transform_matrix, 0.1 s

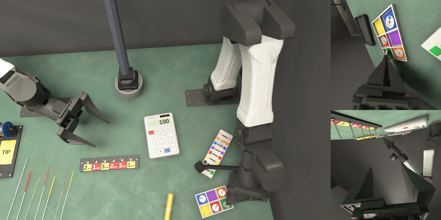R 206 -72 112, 45 88 -18, -89 44 -6, 75. L 412 290 25, 69 -3 -72, -65 40 -65, 2. Camera 393 120 701, -38 1 -92, 6 100 -2
right matrix: -0.026 -0.895 0.446 0.206 -0.185 0.443 0.877 -0.072 -0.982 -0.060 -0.178 0.112; gripper: 0.075
left matrix: -0.309 -0.649 0.695 0.412 -0.916 0.400 -0.033 0.290 -0.257 -0.647 -0.718 0.025; gripper: 0.002

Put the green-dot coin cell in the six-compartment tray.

right matrix: -0.026 -0.895 0.446 0.206 -0.185 0.442 0.877 -0.072 -0.982 -0.059 -0.178 0.112
left matrix: -0.308 -0.648 0.696 0.413 -0.916 0.400 -0.033 0.290 -0.257 -0.648 -0.717 0.022; gripper: 0.013
